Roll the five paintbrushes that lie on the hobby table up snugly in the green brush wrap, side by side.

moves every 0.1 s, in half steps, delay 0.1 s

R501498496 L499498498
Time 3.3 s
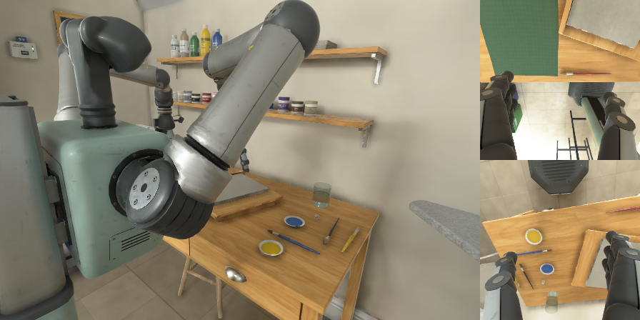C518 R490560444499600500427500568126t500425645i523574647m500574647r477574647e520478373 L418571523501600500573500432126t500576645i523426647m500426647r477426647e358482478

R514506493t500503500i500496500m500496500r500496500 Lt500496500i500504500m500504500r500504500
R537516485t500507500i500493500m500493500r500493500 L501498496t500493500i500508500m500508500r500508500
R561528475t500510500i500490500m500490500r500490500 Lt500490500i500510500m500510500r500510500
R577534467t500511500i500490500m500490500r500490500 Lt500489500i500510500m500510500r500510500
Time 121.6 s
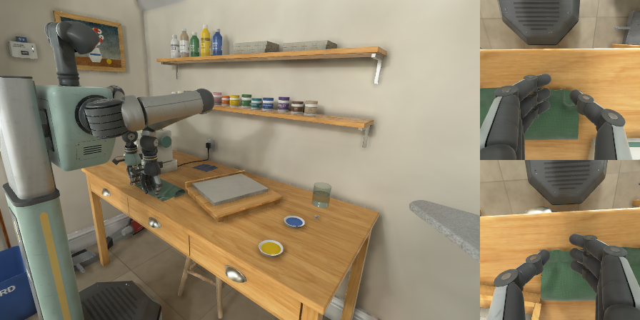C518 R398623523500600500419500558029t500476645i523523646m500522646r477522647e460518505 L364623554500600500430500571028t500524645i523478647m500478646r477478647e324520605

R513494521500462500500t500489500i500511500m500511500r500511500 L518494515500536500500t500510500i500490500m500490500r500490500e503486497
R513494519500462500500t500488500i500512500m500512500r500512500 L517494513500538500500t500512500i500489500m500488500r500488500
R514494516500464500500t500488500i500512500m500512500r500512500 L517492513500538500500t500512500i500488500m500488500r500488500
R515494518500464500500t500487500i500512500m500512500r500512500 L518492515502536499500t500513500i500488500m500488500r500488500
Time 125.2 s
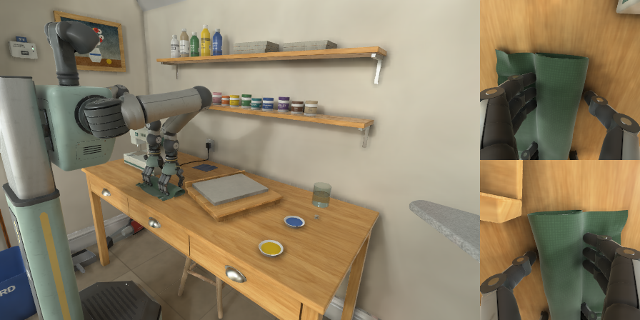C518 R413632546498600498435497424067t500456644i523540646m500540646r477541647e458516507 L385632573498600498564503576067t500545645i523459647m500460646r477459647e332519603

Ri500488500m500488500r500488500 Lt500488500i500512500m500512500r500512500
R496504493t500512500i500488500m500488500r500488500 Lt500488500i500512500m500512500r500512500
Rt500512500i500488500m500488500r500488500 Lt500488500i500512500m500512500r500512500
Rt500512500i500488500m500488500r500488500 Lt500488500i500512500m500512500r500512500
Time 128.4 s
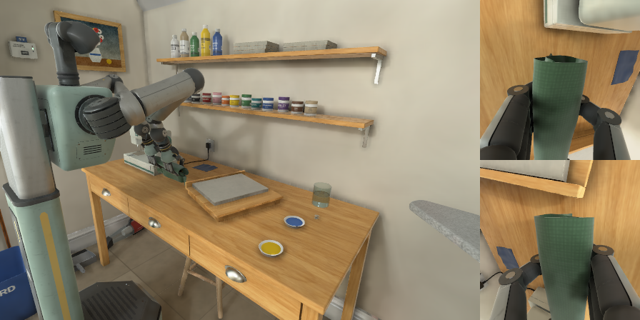C518 R419612558527591533441542431007t500483644i523508646m500508646r477507646e450499509 L391612584527591532559458569006t500516643i523493645m500493645r477493645e325506602

Lt500502502i500499501m500499501
Lt500502501
Rt500499500
Li500501500
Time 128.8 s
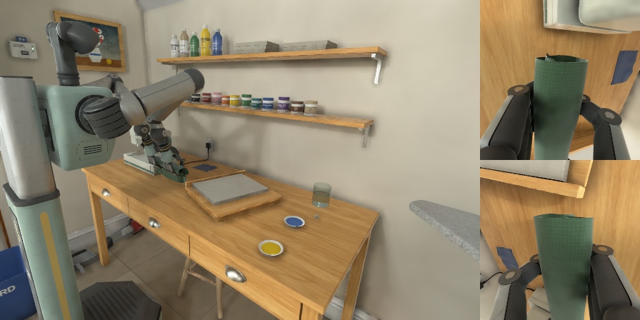C518 R419612558527591532441542431008t500482644i523509646m500508646r477507646e450499509 L390612584527591532559458569009t500518644i523493646m500492646r477492646e325506602

hold
hold
hold
hold
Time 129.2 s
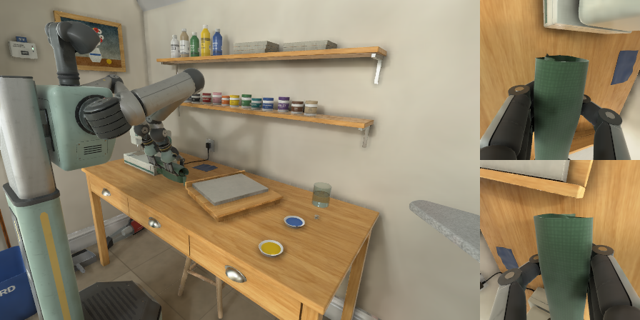C518 R419612558527591532441542431009t500481644i523509646m500508646r477507646e450499509 L391612584527591532559458569009t500519644i523493647m500492646r477492646e325506602

hold
hold
hold
hold
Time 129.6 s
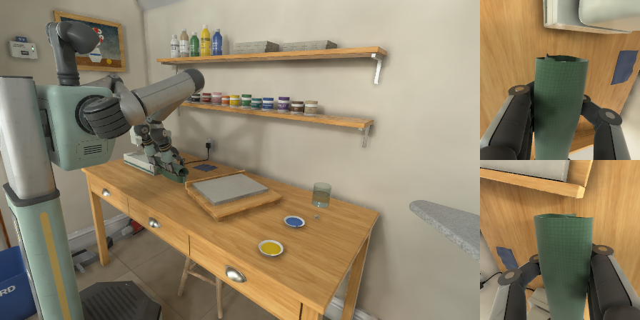C518 R419612558527591532441542431009t500481644i523509646m500508646r477507646e450499509 L391612584527591532559458569009t500519644i523493647m500492646r477493646e325506602

hold
hold
hold
hold
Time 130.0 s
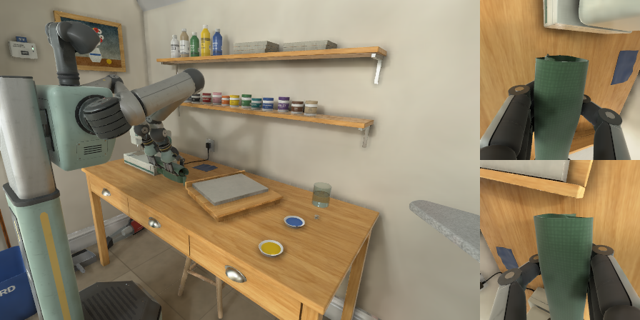C518 R419612558527591532441542431009t500481644i523509646m500508646r477507646e450499509 L391612584527591532559458569009t500519644i523493647m500492646r477493646e325506602

hold
R488512485497500503500 L489512487497500503500
R478528474492500507500 L478528474492500507500
R474536467490500508500 L474536467491500510500
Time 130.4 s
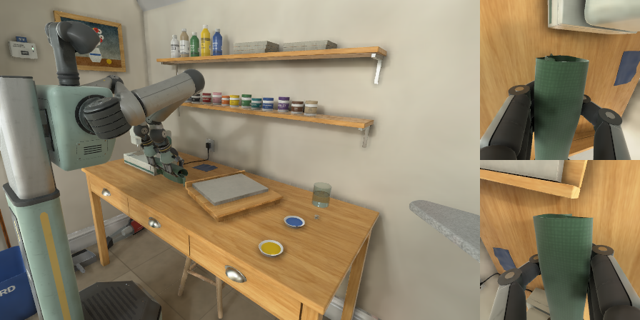C518 R417614556525592531440540430009t500481644i523509646m500508646r477507646e450500509 L389614582526592530559460570009t500519644i523493646m500492646r477493646e326507602

R474536467490500508500 L472536467491500510500
R471538465490500508500 L471536465490500508500
R472536467491500510500 L473536465490500508500
R474534469491500510500 L474534469490500508500
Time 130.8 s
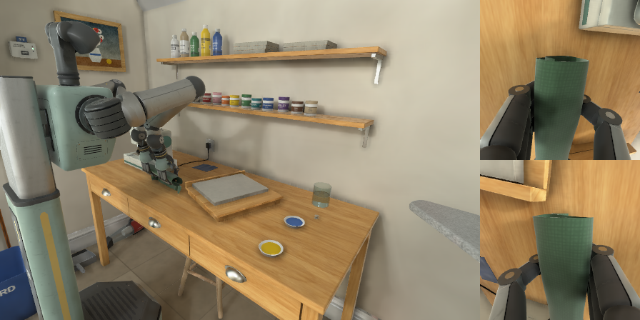C518 R411623549520595523438531427009t500481644i523509646m500508646r477507646e450507511 L383623575520595523562469573009t500519644i523493646m500492646r477493646e327512603

R479530471490500508500 L478530472491500510500e505518502
R484522478485500512500 L483522481486500513500e504510499
R491514486479500518500e522510484 L490512489479500518500
R495506491476500523500 L495506491476500521500
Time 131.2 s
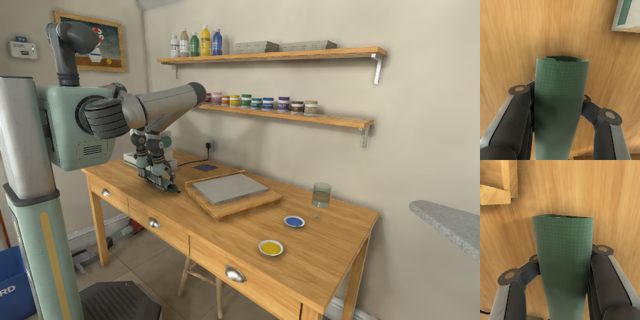C518 R407629543512598513436518425009t500481644i523509646m500508646r477507646e451512512 L378629570511598514564482575009t500519644i523493646m500492646r477493646e328516604

R496504493476500523500 L497506491476500521500
R492508490481500517500 L494506489481500517500
R492508490489500510500 L492506490489500510500
R493504492t500500501i500502501m500503501r500503501 L493504492495500504500i500497500m500498500r500498500
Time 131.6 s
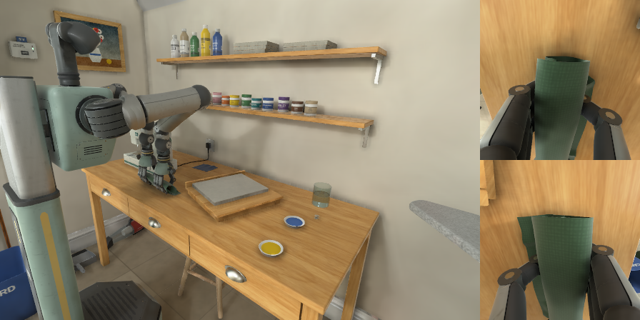C518 R405631541497600497435496424009t500481644i523509646m500508646r477507646e456515508 L377631568497600498565504576009t500519644i523493646m500492646r477493646e328518604

Ri500506501m500507501r500507501 L496502495i500493500m500494500r500493500
Ri500508500m500509500r500510500 Li500490500m500491500r500490500
Ri500507500m500507500r500508500 Li500491500
hold
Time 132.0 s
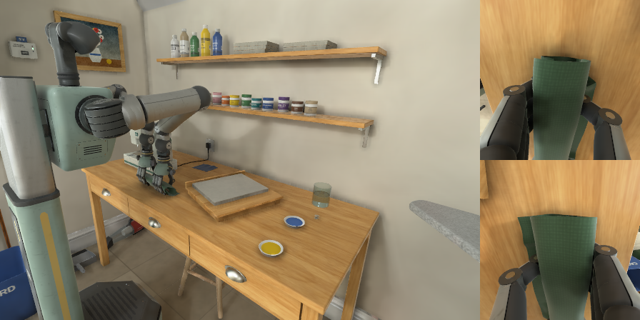C518 R405631541496600497435495424016t500481645i523514647m500514646r477514647e456516508 L376631567496600496565505576015t500519644i523486646m500486646r477486646e328519604

Lt500501500m500497500r500497500
R499500498t500498500i500503500m500503500r500503500 Lt500502500i500497500m500497500r500497500
L499500498r500498500
R499500498
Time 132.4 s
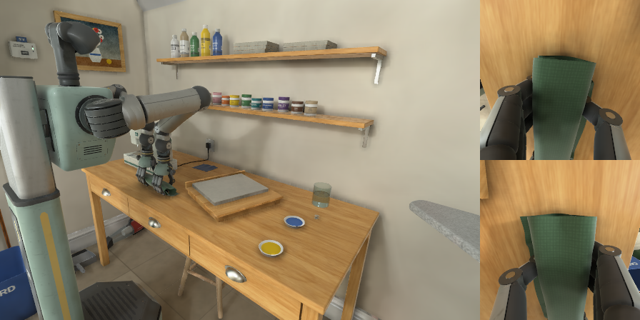C518 R405631541496600497435495424020t500480645i523518647m500518647r477518647e456516508 L376631568496600496565505576021t500520645i523482646m500481646r477481646e328519604

Lt500502500i500498500m500498500r500498500
Rt500496500i500504500m500504500r500504500 Lt500505500i500495500m500495500r500495500
Rt500493500i500507500m500507500r500507500 Lt500509500i500492500m500492500r500492500
Rt500490500i500510500m500510500r500510500 Lt500511500i500489500m500489500r500489500
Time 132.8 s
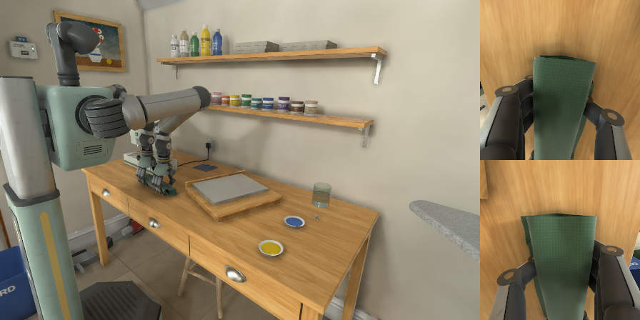C518 R405631541496600497435495424026t500478645i523521647m500521647r477521647e456516508 L376632568496600496565505576027t500523645i523478646m500478646r477478647e328519604

Rt500488500i500511500m500511500r500511500 Lt500512500i500488500m500488500r500488500
Rt500488500i500512500m500512500r500512500 Lt500513500i500488500m500488500r500488500
Rt500487500i500512500m500512500r500512500 Lt500513500i500488500m500488500r500488500
Rt500488500i500511500m500511500r500511500 Lt500511500i500490500m500491500r500490500
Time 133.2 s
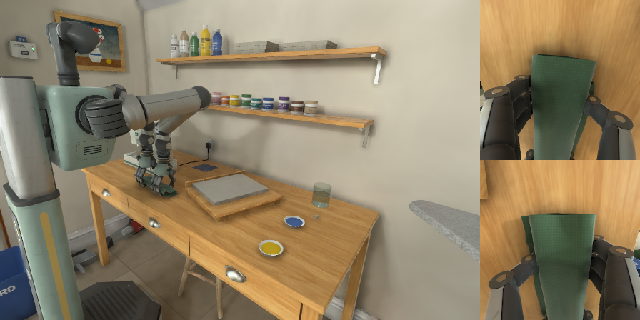C518 R405631541496600497435495424050t500466645i523533647m500534647r477533647e456516508 L376632568496600496565505576053t500536645i523465647m500465647r477465647e328519604

Rr500508500 Lt500507500i500494500m500494500r500494500
hold
hold
hold
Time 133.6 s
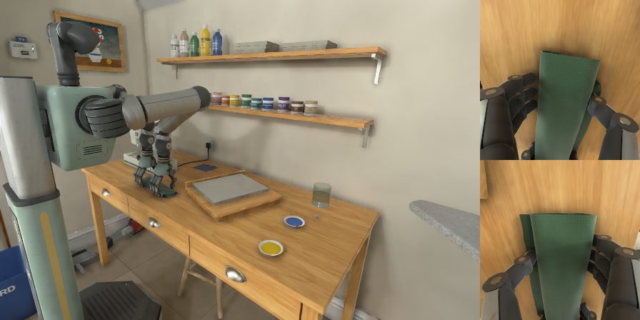C518 R405631541497600497435495424068t500456645i523542647m500542647r477542647e456516508 L376632568496600496565505576068t500544645i523458647m500458647r477458647e328519604

hold
Ri500501500
hold
hold
R499478498501500497500t500497500i500503500m500503500r500503500 L499478498501500497500t500502500i500498500m500498500r500498500
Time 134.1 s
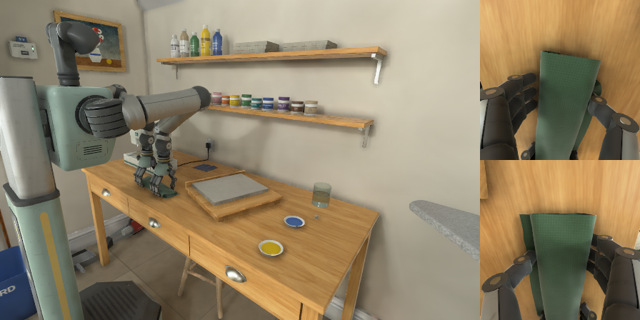C518 R405631541497600497435495424069t500456645i523543647m500542647r477543647e456516508 L376632568496600496565505576069t500544645i523458647m500457647r477458647e328519604

R499456496503500497500t500496500i500504500m500505500r500504500 L499456498505500496500t500505500i500495500m500496500r500495500
R499444492505500496500m500504500 L492444496507500496500m500496500
R500442481505500496500 L484442495505500496500i500497500r500497500
R500442462e508456474 L464442493
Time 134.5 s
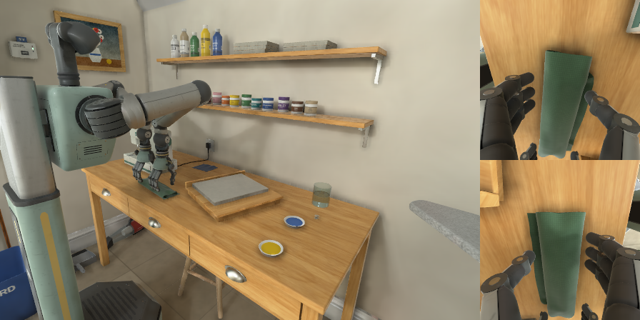C518 R405622540499600499435499424076t500453645i523546647m500546647r477546647e456510507 L375622567499600500565501576075t500548645i523454647m500454647r477454647e325514604

R501442442 L444442492
R503442434 L434442491
R504444431 L434444491e428462495
R501454442 L444454492
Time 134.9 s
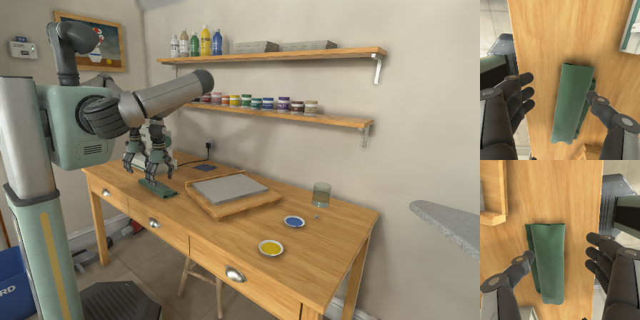C518 R406610528500600500435500424076t500452645i523546647m500546647r477546647e460500498 L363610566500600500565500576077t500549645i523453647m500454647r477453647e312506604

R502466457 L459466493
R500482477 L480482496
hold
hold
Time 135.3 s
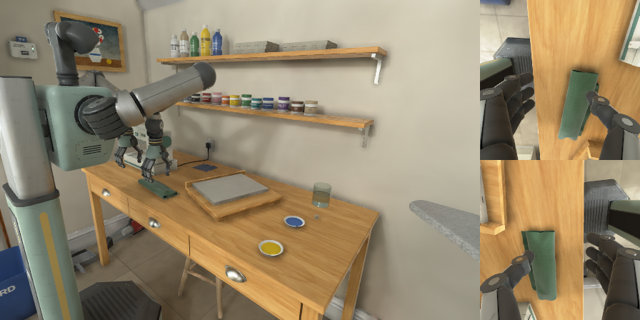C518 R406604520500600500436500424077t500452645i523546647m500546647r477546647e463495491 L356604565500600500565500576077t500549645i523453647m500454647r477453647e301501603

hold
R494516515508502493500 L518514496508502493500
R490536531518506485500 L538532493517504488500e560528509
R488550544523508481500 L552546491522506484500
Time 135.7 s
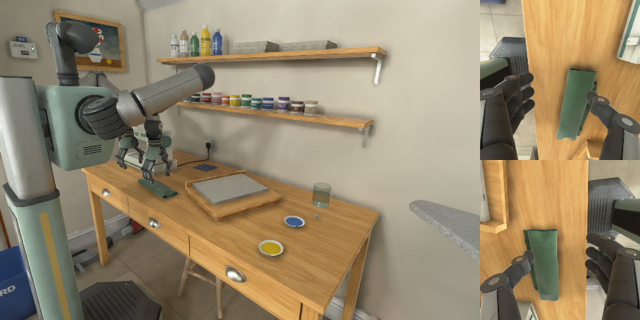C518 R405606523503600504435505424077t500452645i523546647m500547647r477546647e462496493 L359606565503600504565495576077t500549645i523453647m500454647r477453647e304502603

R488554551526506478500e434530586 L559552493525506481500
R487554547526506478500e424532585 L559554493526508478500
R487552542525506481500 L554552492524508479500
R495546529517504488500 L539546497516504486500
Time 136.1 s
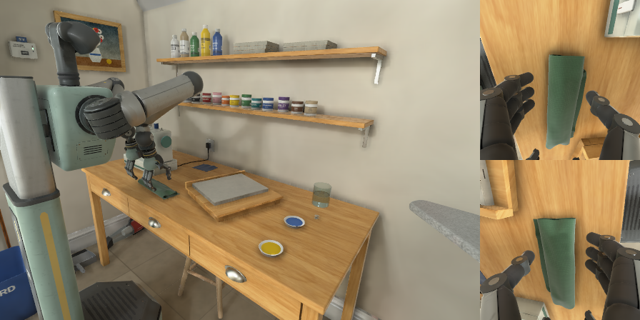C518 R403618534519596522433529431077t500452645i523546647m500547647r477546647e448502511 L372618564518596521567472569077t500549645i523453647m500454647r477453647e325510603

R503540516 L524542502
R510530511 L515532507
R512516511 L511520509
R511500509 L510504509
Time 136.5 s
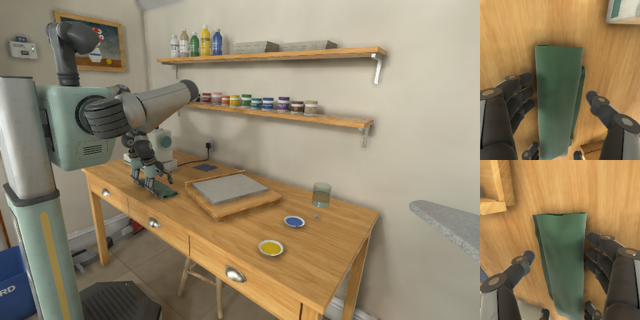C518 R404627538522594526433534434077t500452645i523546647m500547647r477546647e442510518 L377626566521594526566466567077t500549645i523453647m500454647r477453647e334519602

R509490508 L511492509
R509488508 L511486509
R511488509 L511488509
R513490513 L512490511
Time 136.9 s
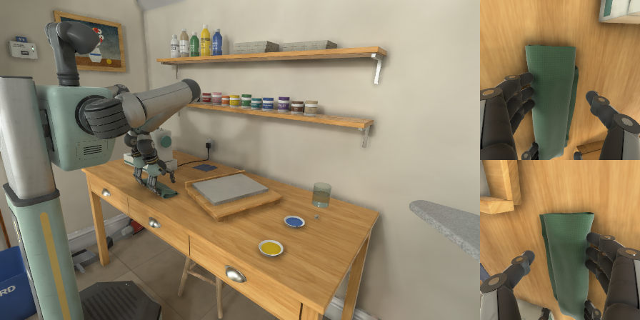C518 R406625541522594526433534434077t500452645i523546647m500547647r477546647e444509516 L380625568522594526566466567077t500549645i523453647m500454647r477453647e333518603

R513490513 L513490513
R515492512 L515492514
R515494514 L515494514e497490499
R515496514 L515496514e494494502
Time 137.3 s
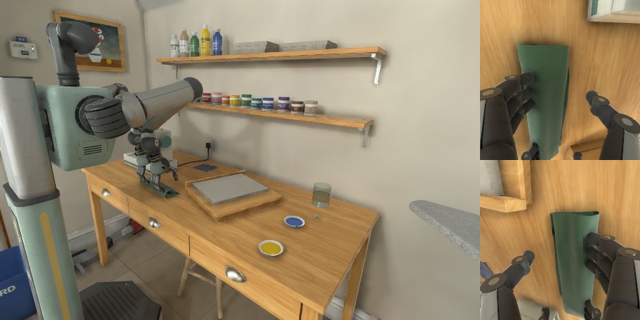C518 R409623544522594526433534434077t500452645i523546647m500547647r477546647e447508514 L383624571522594526566467567077t500549645i523453647m500453647r477453647e331517603

R517496513 L518496515e494498502
R518498515 L516496516
R516498516 L515496514502500499500
R516496516 L515496514
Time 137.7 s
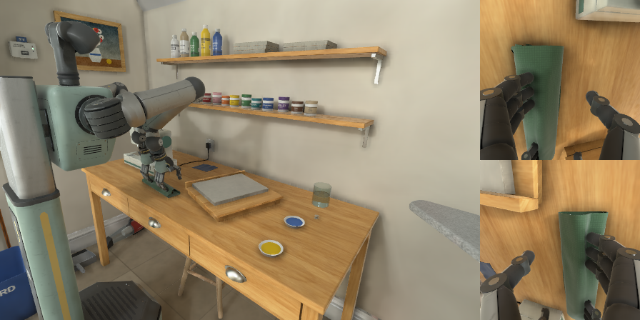C518 R413623548522594526433534434077t500452645i523546647m500547647r477546647e450507512 L386623575522594526566466567077t500549645i523453647m500453647r477453647e330516603

R515494512 L515494514
R509482508 L511482509
R503468503e501472489 L505468502
R496456495 L496458495
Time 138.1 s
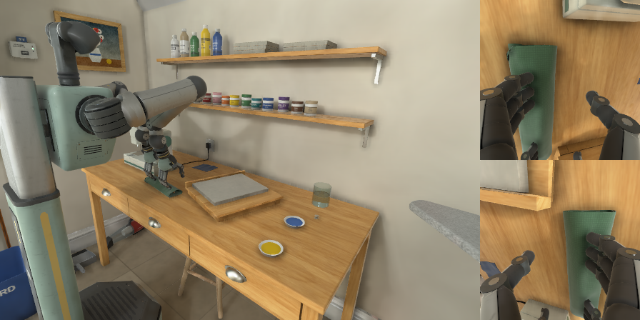C518 R416620551522594526433534434077t500452645i523546647m500547647r477546647e452506510 L389620578522594526566466567077t500549645i523453647m500453647r477453647e330515603

R487450486 L487452487
R476444472 L476444474
R467440465 L467440465
R467448467 L469446466
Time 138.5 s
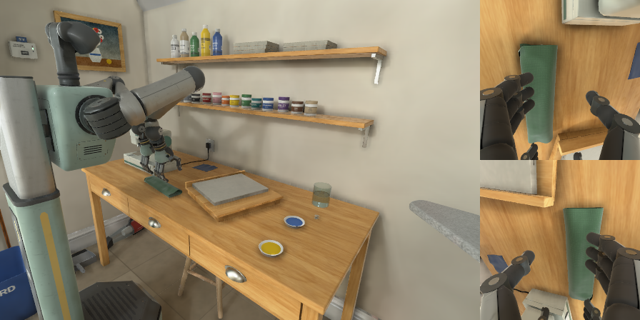C518 R412609547522594526434534434077t500452645i523546647m500547647r477546647e450498507 L386609574522594526566466567077t500549645i523453647m500453647r477453647e327508602

R474462475 L474460475e492464490
R487480487 L487480486
R496492495
L501498497
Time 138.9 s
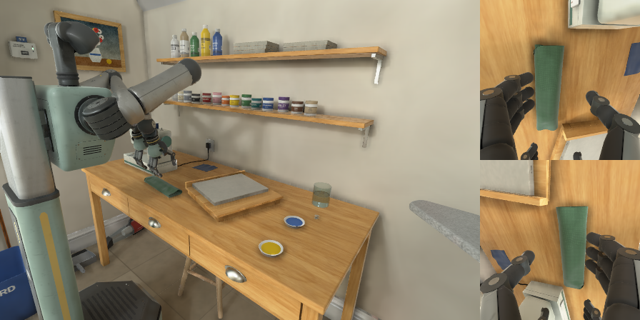C518 R408602542522594526434535434077t500452645i523546647m500547647r477546647e447491506 L381602570522594526566466567077t500549645i523453647m500453647r477453647e326500600

hold
hold
hold
hold
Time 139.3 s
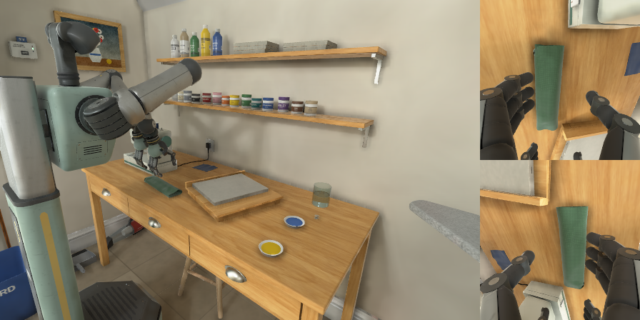C518 R408602542522594526434534434077t500452645i523546647m500547647r477546647e447491506 L381602570522594526566466567077t500549645i523453647m500453647r477453647e326500600

hold
hold
hold
hold
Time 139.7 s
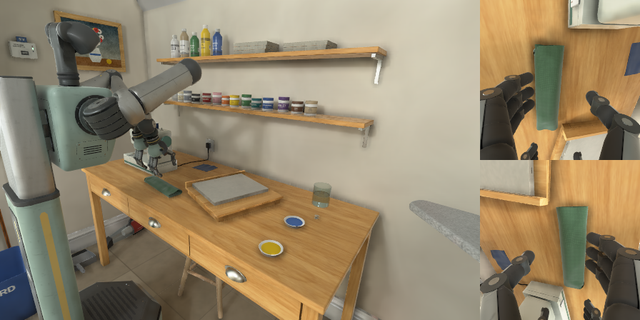C518 R408602542522594526434534434077t500452645i523546647m500547647r477546647e447491506 L381602570522594526566466567077t500549645i523453647m500453647r477453647e326500600

hold
hold
hold
hold
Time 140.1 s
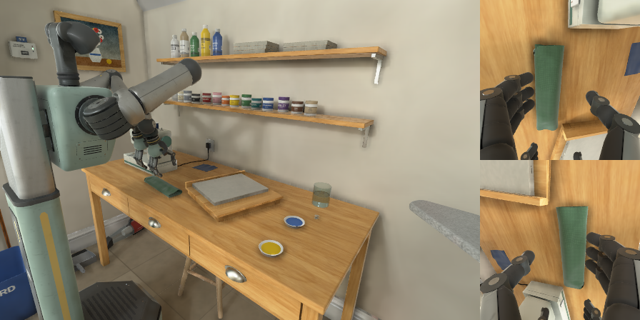C518 R408602542522594526434534434077t500452645i523546647m500547647r477546647e447491506 L381602570522594526566466567077t500549645i523453647m500453647r477453647e326500600

done
